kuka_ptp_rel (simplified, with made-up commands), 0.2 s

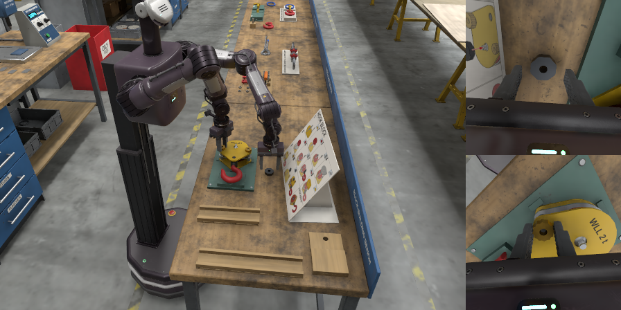R joints 122 -8 -127 116 -40 13 -128, 316 39 946, 0 0 -100, 40 92 0, 29. L joints 91 3 -114 64 -68 11 77, 543 10 901, 0 0 -100, -97 -23 0, 60. Torso joints 789. Base. Camera 749 -1259 1920, -23 77 -60, 96 28 -1

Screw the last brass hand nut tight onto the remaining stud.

R: PTP_REL {A1 -3.67, A2 2.24, A3 2.69, A4 -0.64, A5 -5.15, A6 -1.56, A7 22.59}
R: GRIP(19.3)
